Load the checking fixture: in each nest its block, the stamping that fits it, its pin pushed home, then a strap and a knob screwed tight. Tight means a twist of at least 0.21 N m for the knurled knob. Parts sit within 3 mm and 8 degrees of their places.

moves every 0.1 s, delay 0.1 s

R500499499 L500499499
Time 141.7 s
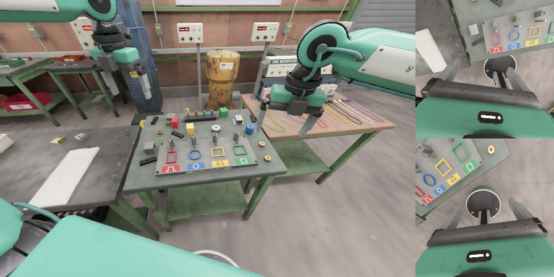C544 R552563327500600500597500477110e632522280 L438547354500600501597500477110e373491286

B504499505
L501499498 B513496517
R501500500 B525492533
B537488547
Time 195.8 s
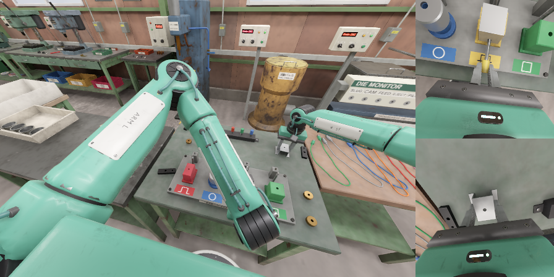C544 R598632371500600500406500534041e632552287 L531625299511587548597501476015e477532337

Re498501502 L503500515
L503500515
L503500515e491496503
L503500515e493496502
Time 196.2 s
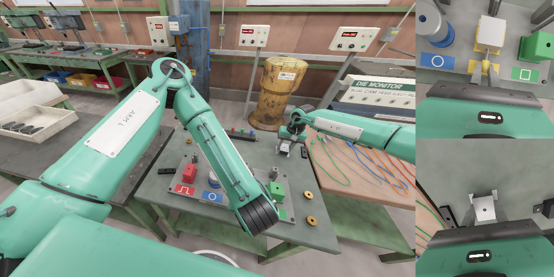C544 R598631371500600500406500534041e632551287 L533625303511587548597501476015e474531338

L503500514
L502500511
L501499507
L501499505
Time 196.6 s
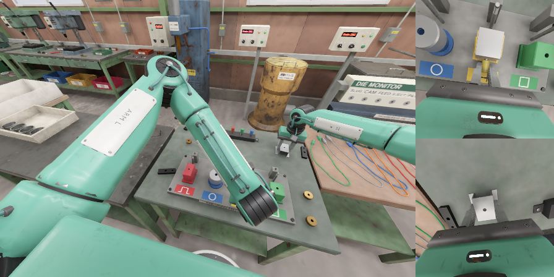C544 R598632371500600500406500534041e632552287 L534625308511587548597501476015e472530338

hold
hold
L499499500
L499499498500500500510
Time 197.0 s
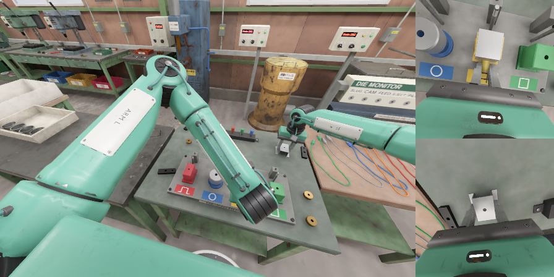C544 R598632371500600500406500534041e632552287 L534625309511587548597501476015e471530338

hold
hold
hold
L498498498
L498494496
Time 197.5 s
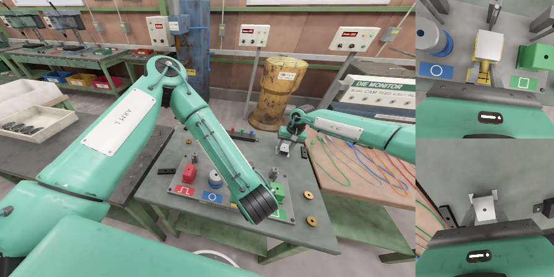C544 R598632370500600500406500534041e632551287 L534625308511587548597501476025e472530338

L497489494
L496479489
L495471485e497480495
L493469488e492478496
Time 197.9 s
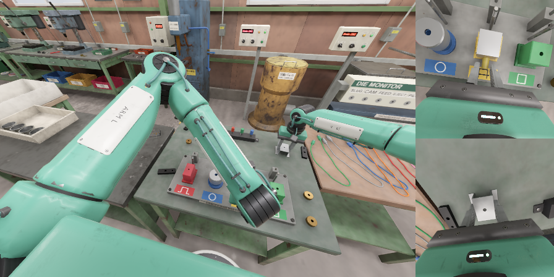C544 R598632370500600500406500534041e632551287 L533620305511587548597501476025e471527337

L490471494499501500500e484481498
L487475503498501501500
R499498499 L485481512497501501500
R499489499 L482488523497501501500
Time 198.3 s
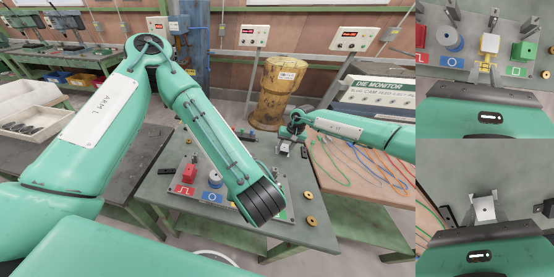C544 R598632371500600500406500534041e632551287 L528606303511588546597501474025e461517337

R496479498 L480493532496502501500
R483475494 L478497540495502501500
R468476489500499500500 L476500545495502502513e443506504
R458480486 L475502547495502502500e445508501
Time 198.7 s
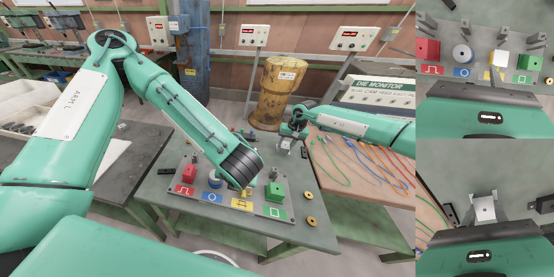C544 R593624369500600500406500534041e632547286 L520604319511591539596501472025e437518340

R453484484499499500500 L477502547495502502500e450509499
R451486483499498500500 L477502547495502502500e456510497
R451486483 L476501547496502502500e461510496
R452486483500499500500 L476502547496502502500e466512496
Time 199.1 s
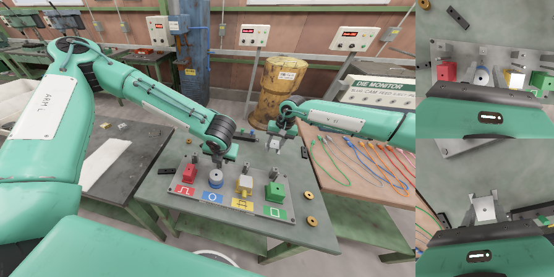C544 R576618363500600500405500532041e630543289 L511605337509594532595501469038e421521339

R452486483500499500500 L477501547495502501500e472510495
R452487483500498500500 L477501547495502501500
R452486483 L477501547496502502500
R452486483500499500500 L477501547496502502500
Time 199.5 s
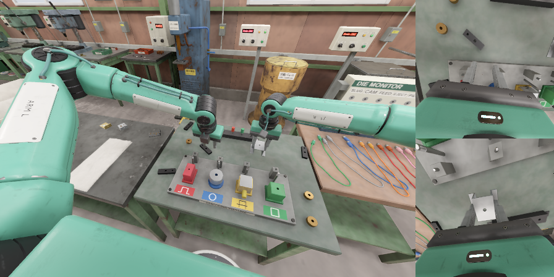C544 R555612356500600500405500530041e623539294 L500606358508597524594501466038e408525336

R453486483 L477501547495503502500
R452486483500499501500 L477501547495503502500e498510502
R452486483500498501500 L477501546496502502500e502508503
R453487483500498500500 L478501546496502502500e506510505
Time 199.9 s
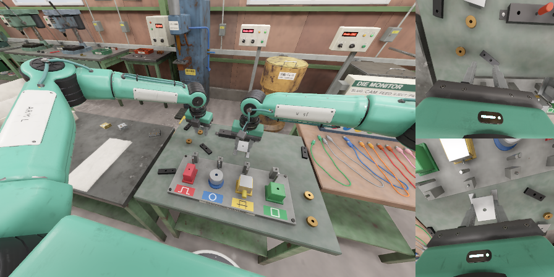C544 R531606348500600500404500529041e609535302 L489607382505599515592501462038e404531336

R453486483 L478501547496502502500e511512507
R453486483500499500500 L477501547496502502500e514513508
R453486483 L478501546496502502500e518515509
R453486483500499501500 L479502545495502502500e526515511
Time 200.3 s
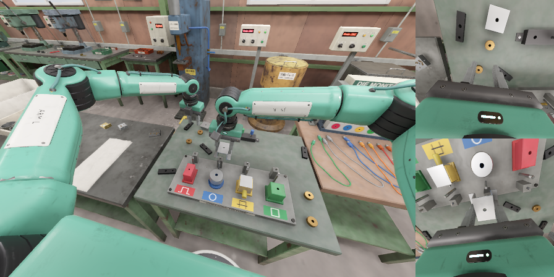C544 R513601341501600500404501527041e598531307 L480608401503600509591500459038e407535338

R453487483500498501500 L480504542496502502500e530516512
R455489483 L484511535497502502500e530518510
R459493484500499500500 L488519526498502502500
R467502487 L493528515
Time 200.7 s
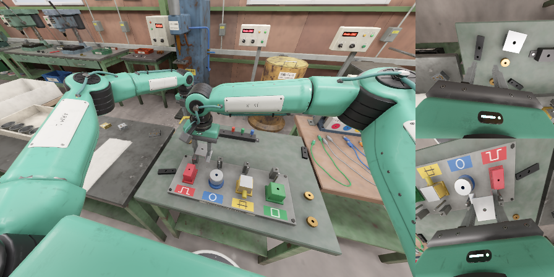C544 R492596334500600500403500525041e581528311 L471611419501600501590499457038e417541342

R476511491 L498533507
R486523494 L501528502
R494530496 L502518499500500500500
R499526498500499500500 L501508498
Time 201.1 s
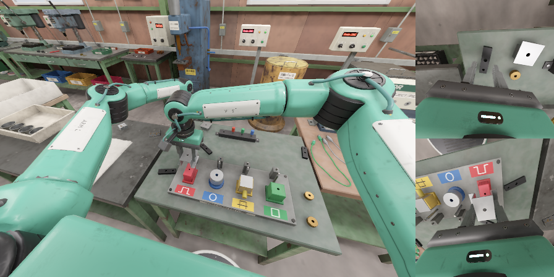C544 R480603330500600500403500525041e570532314 L469625424500600500590500456038e423551344

R500517498
R501508499
hold
hold
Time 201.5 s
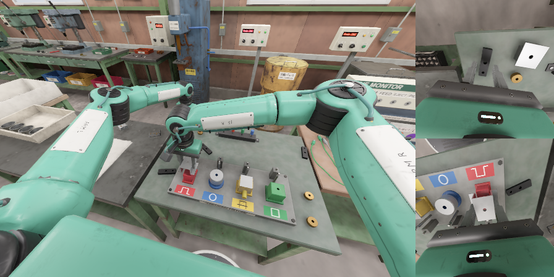C544 R480610330500600500403500524041e570535314 L468626424501600500590499456038e423552344

hold
hold
R501499498
R502499498
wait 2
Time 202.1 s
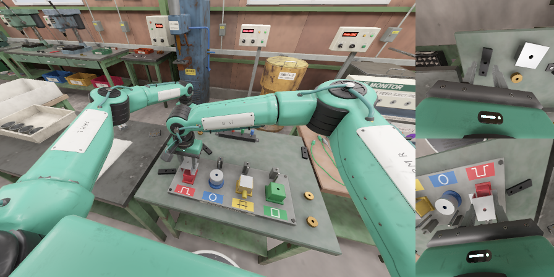C544 R480610330500600500403500524041e570535314 L468626424501600500590499456038e423552344

hold
R501500498 L501507498
R501501498 L501514497500501501500
R501503499 L500516497e508508501
R501505499501500500500 L500512498501501500462
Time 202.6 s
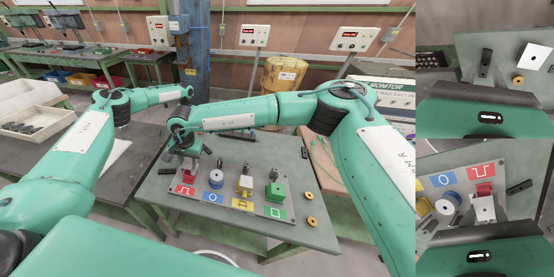C544 R480611330500600500403500524041e570536314 L469631424500600500589500455038e424554344

R501508499 L501506499
R500510499 L501501498
R500512499
R501513499
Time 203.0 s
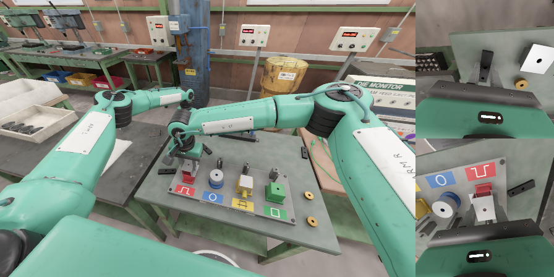C544 R480614330501600501403500524041e570537315 L468633424500600500589500455023e424555345

R501512499
R501510499
R501507499
R501504499
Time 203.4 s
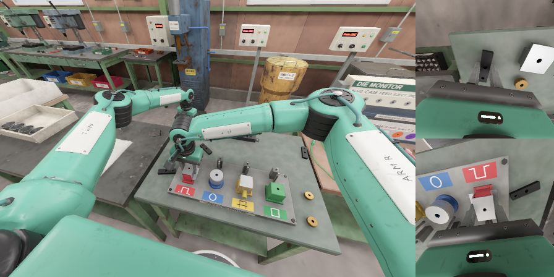C544 R480620330501600501403500524041e569541315 L469633424500600500589500455023e424554345

hold
hold
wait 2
R500500500500500500510
hold
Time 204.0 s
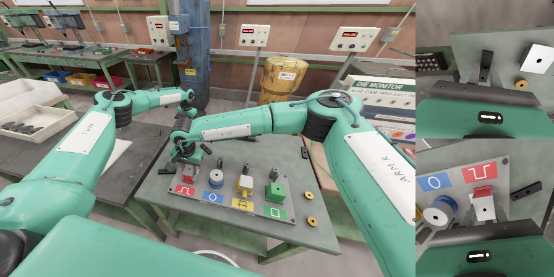C544 R480621330500600500403500524041e569541315 L469633424500600500589500455023e424555345

R501500499
hold
R501494499 L501495497500501500500
R501486499 L502485496500502500500
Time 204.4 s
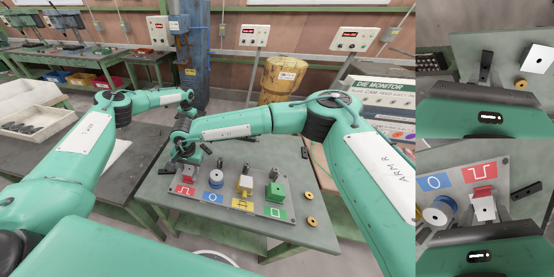C544 R480621330500600500403500524051e569541315 L469633424500600500589500454023e424554345

R504477499500499500500 L506479491500507500500
R510470500501497500500 L512482483500513500500
R522472503500493500500 L516489479500517500500
R537481507500488500500 L517491478500518500500
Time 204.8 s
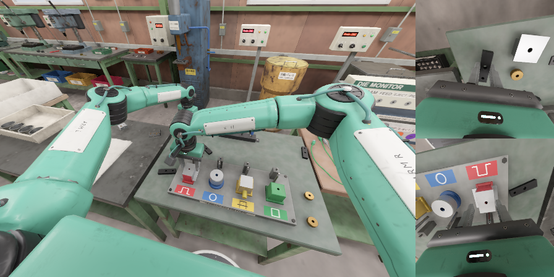C544 R482613331500600501402500522051e572536314 L471628420500600500584500445023e421551344

R547489511500485501500 L516492479500518500500e497494499
R551492512500484500500 L516492478500519500500e498492499
R552493511500483500500 L516492478500519500500e500494500
R552493510500483500500 L515492478500518500500e500496500
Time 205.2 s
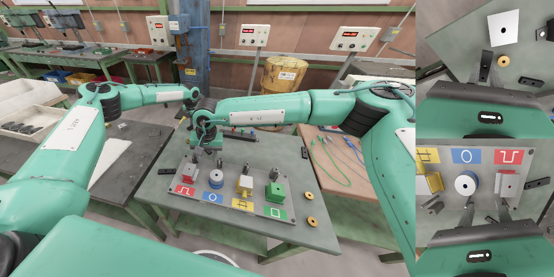C544 R501606335500600501400500501051e589534310 L478625411500600500565500424023e417547343

R552492511500483500500 L516492478500518500500e501497500
R553493511500483500500 L516492478500518500500e503497501
R553493511500483500500 L516492478500518500500e502496500
R552492511500483499500 L516492478500518500500
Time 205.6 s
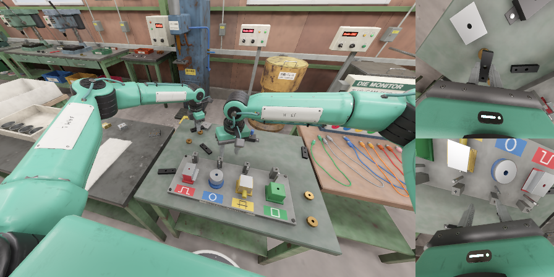C544 R524603341499600500403499475051e608534302 L485622402500600500541500409023e416544342

R552493511500483499500e531500479 L515493478500519500500
R552493512500483500500 L515493478499519500500
R552492512500483500500 L516492478499518500500
R552493511500483500500 L516492478500518500500
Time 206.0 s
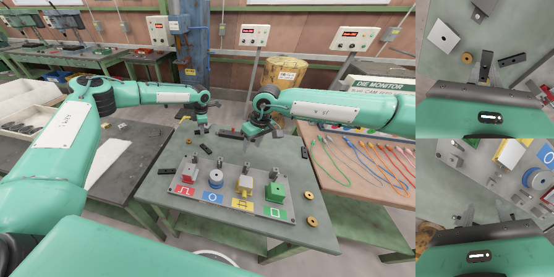C544 R547601346500600500413500451051e623535293 L492620393500600500514500401023e416542342

R552493511501482500500 L515492479500518500500
R551493511501482499500 L515492479500518500500e507496501
R550493511500483499500 L516493478500518500500e508495501
R549493511500484500500 L515493478500518500500e507497501
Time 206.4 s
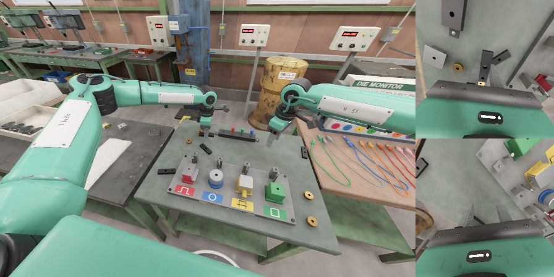C544 R569598352500600500429500430051e634537283 L498617384500600500486500401023e417541343

R545493510500485500500 L515493478500518500500e507498501
R537494508500488500500 L515492478500518500500e508497501
R526495506501491499500 L515492479500519500500e508498501
R516497503501494499500 L515493479500519499500e510500502
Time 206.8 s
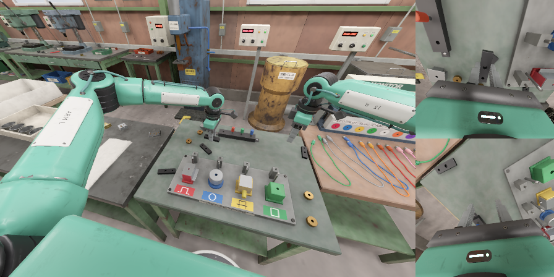C544 R590595357499600500447499415051e640538276 L506614374499600501456500410023e421538343

R507498501 L515493478499518499500e511499502
R502498500500499500500 L515493478499518500500e512499502
L514493479500518500500e513499502
R499499499 L514493478500518500500e511497501
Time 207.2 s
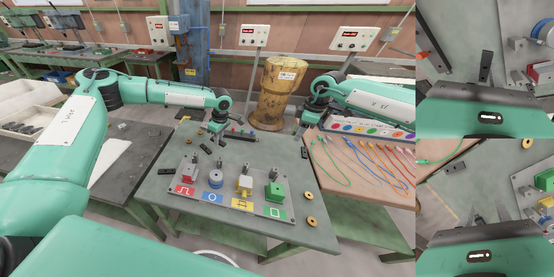C544 R594595358500600500451500413051e640538276 L513612364500600500432500426023e425537344

L515492479500518500500
L515492479500518500500
L515493478500518499500
L514493478500518499500
